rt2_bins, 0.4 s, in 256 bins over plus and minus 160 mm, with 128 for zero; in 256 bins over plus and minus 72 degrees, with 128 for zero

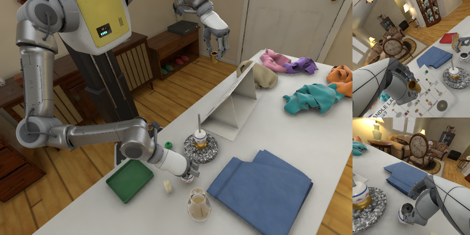R 636 -288 887, 0 35 -94, 100 0 0, 47, tips 13 19 134, 26 83 136, 6 82 136, -11 43 71. L 586 83 1145, 0 0 -100, -96 30 0, 20, tips 16 -32 134, 26 -70 135, 7 -68 135, -11 -47 60. Camera 848 -564 1492, -44 56 -70, 85 51 -12

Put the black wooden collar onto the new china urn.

0 128 128 109 128 128 128 160 129 132 128 128 124 128 128 124 128 128 128 128 128 128 128 128 128 128 241 128 128 128 128 128 128 128 128 128 128 128 128
